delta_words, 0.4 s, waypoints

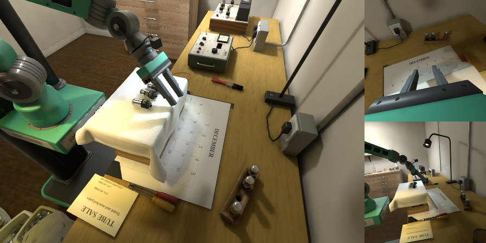R -14 397 442, 57 76 -32, -44 -5 -90, 43. Camera 618, 1 76 64, 100 -2 0

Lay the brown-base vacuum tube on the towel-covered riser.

R left 112 up 33 away 115 tipaway 4 ccw 3 tipleft 4
